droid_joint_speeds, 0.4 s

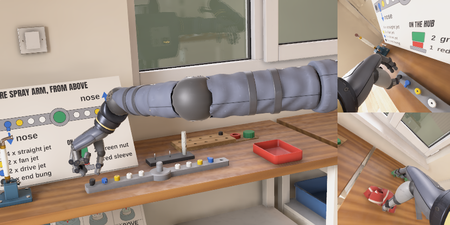R joints 87 40 -62 108 -118 98 -122, 559 -155 1052, 0 0 -100, 100 0 0, 96, tips 15 -12 123, 21 106 124, 4 106 125, -13 107 122, -28 104 102. L joints 72 86 -83 65 61 -59 62, 431 783 860, 0 0 -100, -30 -95 0, 22, tips 15 -28 125, 24 -65 125, 6 -65 125, -10 -40 66, -21 -39 60. Torso joints 615. Base. Camera -806 761 1314, 96 -16 -24, -18 -98 -6

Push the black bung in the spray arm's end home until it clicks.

[0.00, 0.00, 0.00, 0.00, 0.00, 0.00, 0.00, 0.00, 0.000, 0.000, 0.000, 0.000, 0.000, 0.000, 0.000, 0.000, 0.000, 0.000, 0.000, 0.000, 0.000, 0.000, 0.000, -0.07, 0.00, -0.04, 0.03, -0.01, 0.05, 0.08, 0.77, 0.000, 0.000, 0.000, 0.000, 0.000, 0.000, 0.000, 0.000, 0.000, 0.000, 0.000, 0.000, 0.000, 0.000, 0.000, 0.000, 0.000, 0.000, 0.000]
